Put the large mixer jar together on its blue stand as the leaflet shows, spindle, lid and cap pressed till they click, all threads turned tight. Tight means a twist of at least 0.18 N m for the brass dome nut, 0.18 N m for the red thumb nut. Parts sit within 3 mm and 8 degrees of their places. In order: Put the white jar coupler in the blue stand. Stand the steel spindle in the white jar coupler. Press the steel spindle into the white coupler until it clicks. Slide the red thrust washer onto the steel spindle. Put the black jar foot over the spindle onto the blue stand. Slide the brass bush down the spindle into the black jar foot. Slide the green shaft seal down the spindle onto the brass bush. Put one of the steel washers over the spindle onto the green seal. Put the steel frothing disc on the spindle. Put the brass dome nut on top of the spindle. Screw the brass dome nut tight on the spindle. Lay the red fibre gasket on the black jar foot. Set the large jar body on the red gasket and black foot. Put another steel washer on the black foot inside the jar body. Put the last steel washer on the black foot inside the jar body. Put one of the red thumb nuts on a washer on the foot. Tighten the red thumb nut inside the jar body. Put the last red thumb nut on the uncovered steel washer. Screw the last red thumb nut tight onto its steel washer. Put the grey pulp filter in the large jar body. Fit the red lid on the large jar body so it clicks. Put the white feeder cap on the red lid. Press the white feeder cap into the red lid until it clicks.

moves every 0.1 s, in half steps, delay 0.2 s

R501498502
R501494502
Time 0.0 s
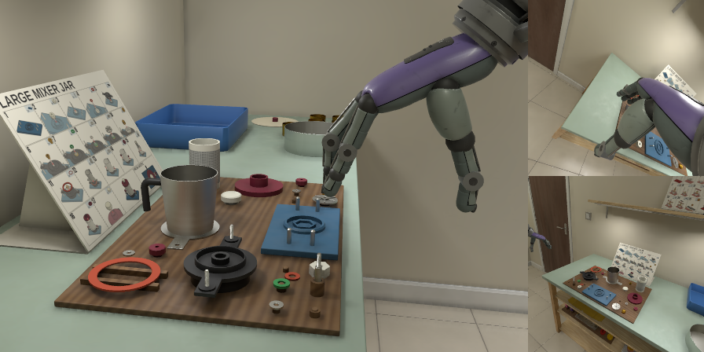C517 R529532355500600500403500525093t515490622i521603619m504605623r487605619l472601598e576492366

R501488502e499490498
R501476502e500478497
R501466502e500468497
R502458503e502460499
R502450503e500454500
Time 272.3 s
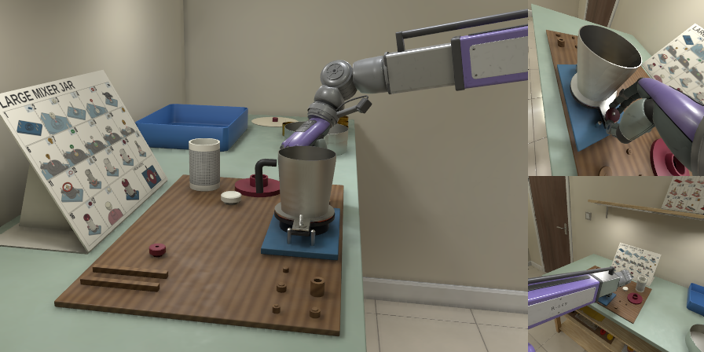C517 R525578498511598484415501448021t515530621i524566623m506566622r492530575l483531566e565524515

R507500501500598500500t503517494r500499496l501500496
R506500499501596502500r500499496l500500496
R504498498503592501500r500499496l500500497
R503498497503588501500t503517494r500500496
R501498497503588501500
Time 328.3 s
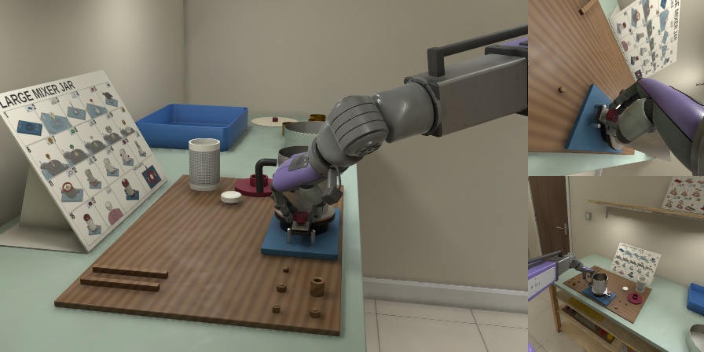C517 R518578457524586545411500546021t515529622i524566622m506565623r492529569l483530559e557527433

R513500501499406498500
R514500502497394499500t499500500i500502500m500502500
R512500503498398501500t500498501i500502500m501497500r499502507l499503509
R511498504499416503500t500501500i500501500m501499500
R507498506498428501500t501509498i499497500m500495499r499501502l499502505
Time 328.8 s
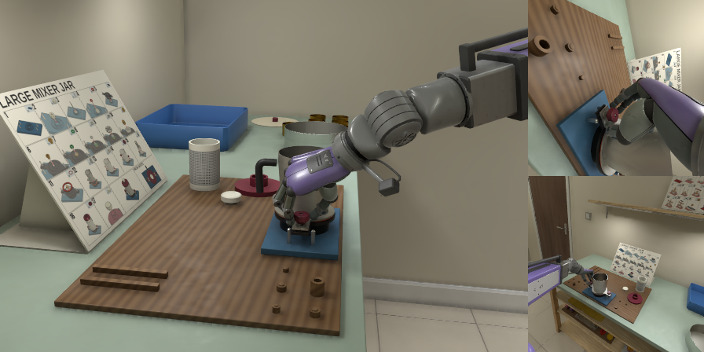C517 R519578457491586551402502480026t515528621i524569623m506568623r492530572l483530562e572526445

R504496505498444501500t502516495i499493499m500493497r500499496l501500497
R502496504499470503500t502516495i499492499m499492497r500499496
R501496502499490503500t501515495i499492498m500491496r500499496l502499496
Rm500491497r500499496l501499496
Rt500514495i499492498r500499496
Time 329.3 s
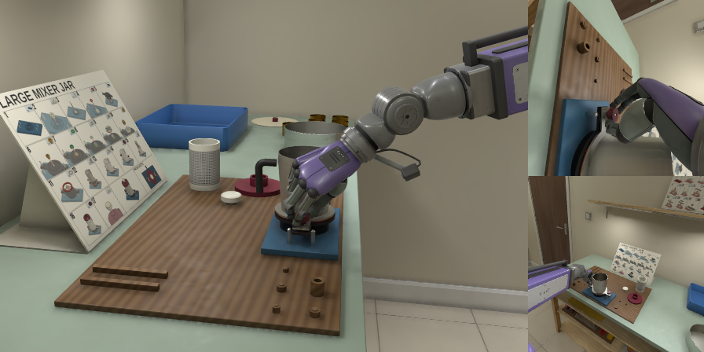C517 R520578457467586540423501436021t516531621i523568623m506566623r491530574l483532565e579526460

Rr500499496l501499496
R500498500500510500500r500499496l501500497
R499498498499534498500
R497498497500556500500r500499496l500500498
R495498498501570502500
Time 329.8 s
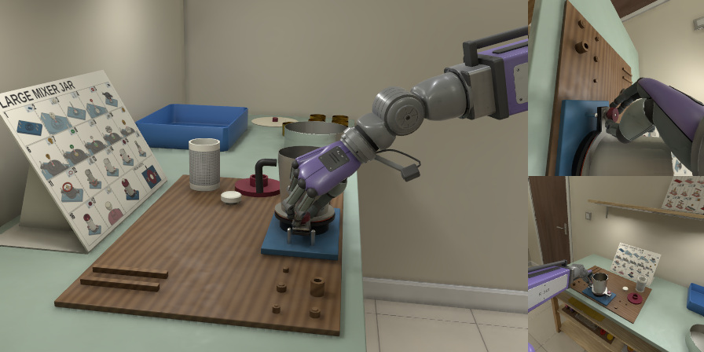C517 R520578457468586541422501438021t516531621i523568622m506566623r492529570l484530560e579526460

R491498500501590502500r500500496l500501499
R489496500501608502500
R490496502503610501500
R493496503503592501500t500510497i500495499m500494498
R495496502502550499500t500502500i500499500m500499500r500499500l500499500
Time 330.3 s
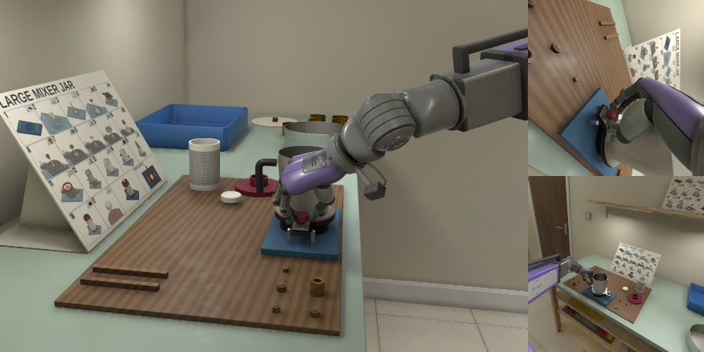C517 R519578457509586550401501516021t515530621i523567622m507565623r492528566l483531557e568527440

R501496502502500499500t501500500i500501500m500501500r500500501
R507498501500450500500t501501499i500502500m500501500
R511500500499414498500t500501499i500502500m500502500
R513500501499398498500t499500499i500502500
R512498503498396501500t499498501i500502501m500499500r499503511l499502514
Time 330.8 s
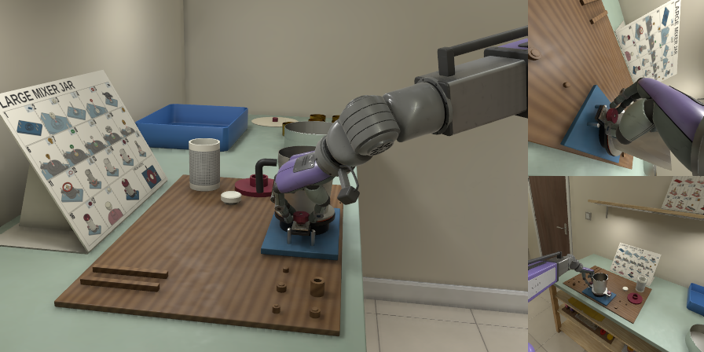C517 R518578457516586549405500531024t516528622i524568622m507566623r492528567l483530557e561527435

R511498504498412501500t500498501i500499501m500499500
R509498505499428503500
R505498507499438503500i500494500
R503496507498462501500t500503499i500497499m499498499
Rt501510497i499494498m499494498r501499497l501500499
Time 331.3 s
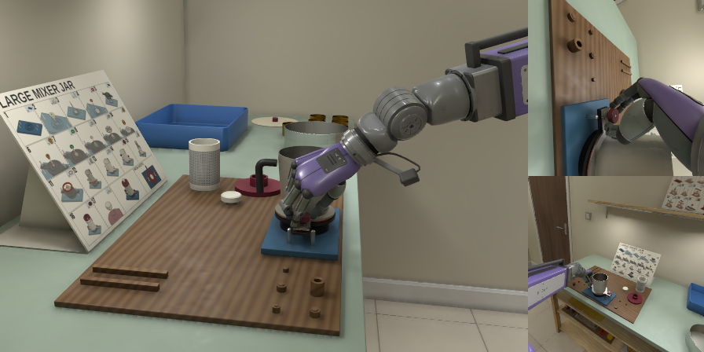C517 R520578457472586544417501445027t515526622i524569623m507568623r491531578l482532569e578526455

R501498502498498501500t502517495i499491498m499491497r501499496l501499496
Rt502514496l502499496
Rt501513496m500494498r500499496l501499496
R501498502500504500500r500499496l501499496
R500500500500528500500r500499496l501499496
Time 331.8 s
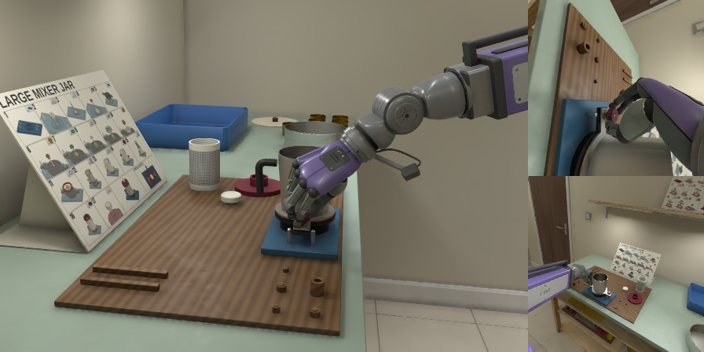C517 R520578457467586540424500436021t515530621i524566623m506565622r492531575l483531566e579526461

R497500497499552498500i498492498r500499496l501500496
R495498498500566500500t502514496i498491498m500492497r500499496l501500497
R493498499501584502500t503515495r500499496l500500497
R491498500501602502500r500499496
R490498502503610501500r500499496l500500498
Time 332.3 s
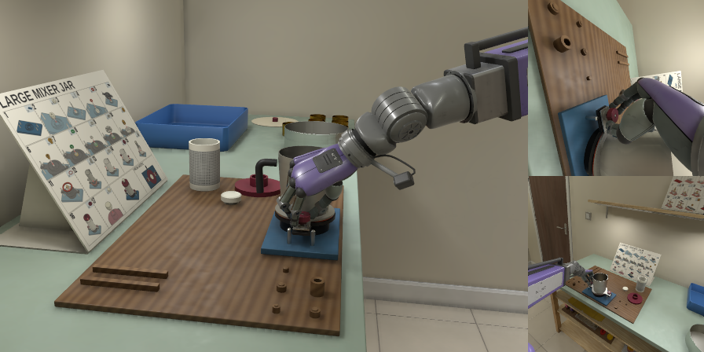C517 R519578457486586549404501471021t514530621i524566623m506565622r492529570l484530560e577526452

R490498502502602499500t502512496i499493498m500494498
R495498502502562499500t500505499i500497500m500498500r500501500l500500501
R501498502502516499500t499500500i500501500m500501500r500501502
R506498499502464499500t501500500
R509500500499422498500i500501500m500501500r500500501
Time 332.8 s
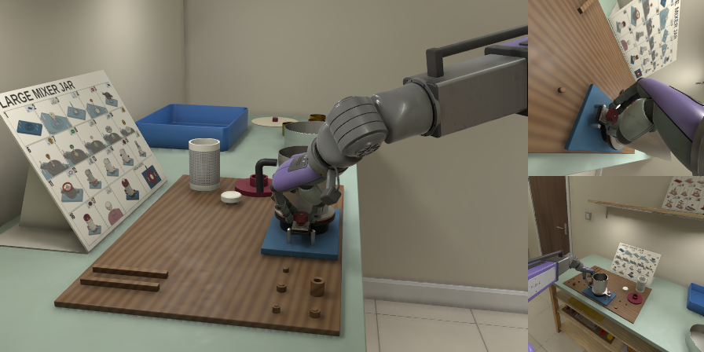C517 R518578457523586545411500546022t514529621i524566623m506565623r492529567l483530558e556527433

R513500501499400498500t500500499i500501500m500501500
R514498502500394500500t499498500i500503500m500502500
R512498503498406501500t500495500i500505500m500506500r500500502l500500502
R509498505496424502500m500506500r499501504
R505498507498434501500r499502506l499501507
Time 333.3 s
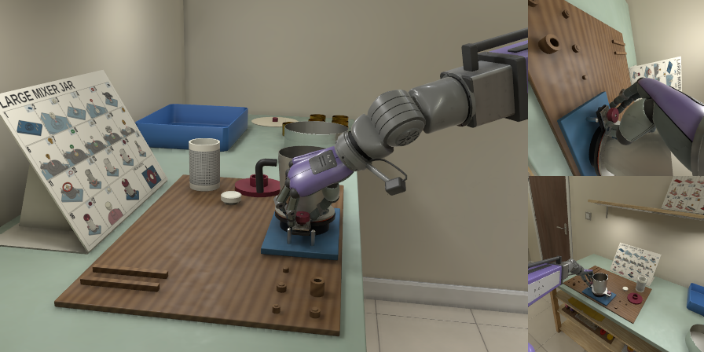C517 R520578457487586550404502472027t514527621i524569623m506569623r492529569l483530559e574526446

R502496505499454503500m500501500r499502506l499501507
Ri499500500r500501505l499501507
Rr500501503l500501505
Rt500499501l500501504
Rl500501502
